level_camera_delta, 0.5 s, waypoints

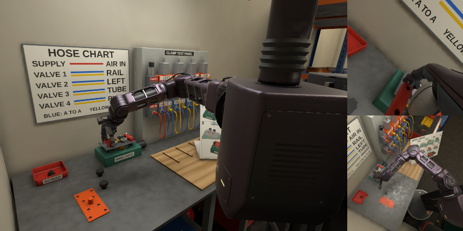R -260 366 757, 1 100 -1, -67 1 74, 65, tips 13 2 105, 19 81 106, 5 78 105, -8 33 49, -18 33 44. Base. Camera 497, 1 30 95, 100 -4 0

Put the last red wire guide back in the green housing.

R461501566501501501485t500509501i500500500m500492499r499501498l500501499 B500500500
